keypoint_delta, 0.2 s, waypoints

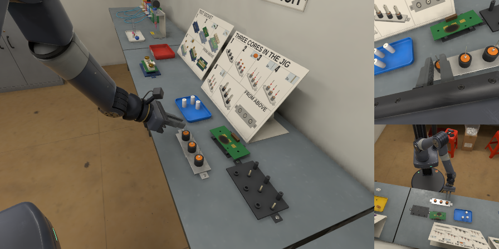R -10 428 517, 79 54 29, 35 0 -94, 14. Base. Camera 516, 2 64 77, 100 -3 0

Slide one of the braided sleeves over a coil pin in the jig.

R513486484501502496500501496 B500500500
